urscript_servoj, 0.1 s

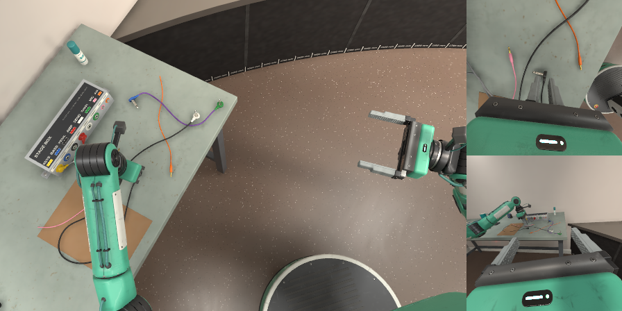R joints 40 28 -18 137 -121 62 8, 509 -67 246, 56 82 -7, 83 -56 5, 110. L joints 63 54 -38 78 71 -106 155, 661 493 54, 12 -10 -99, -62 -78 1, 17. Torso joints 457. Camera 340 288 959, 30 -8 -95, -29 -96 -1
servoj([0.6937, 0.4890, -0.3125, 2.3868, -2.1164, 1.0894, 0.1462]) # right
rq_move(0) # right
servoj([1.0939, 0.9414, -0.6628, 1.3667, 1.2412, -1.8480, 2.7056]) # left
rq_move(216) # left
set_torso([0.457])

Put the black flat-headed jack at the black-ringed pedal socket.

servoj([1.0733, 0.9297, -0.6812, 1.3671, 1.2110, -1.8332, 2.7147]) # left
